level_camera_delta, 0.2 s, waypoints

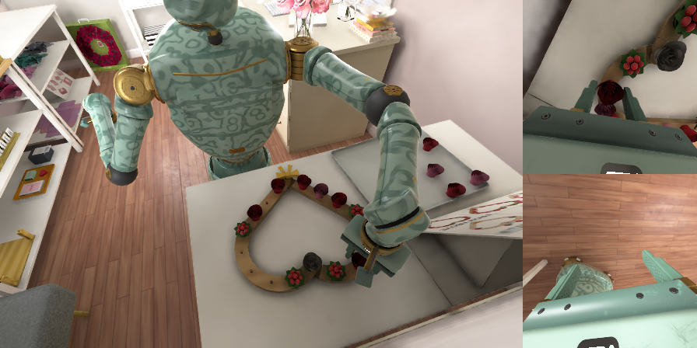R -657 700 808, -9 98 16, -50 -19 85, 110. L 187 557 196, 0 100 1, -69 -1 72, 45. Base. Camera 1398, -5 77 64, 100 6 0

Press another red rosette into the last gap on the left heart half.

R500500500 L499512500500500500488 B500500500
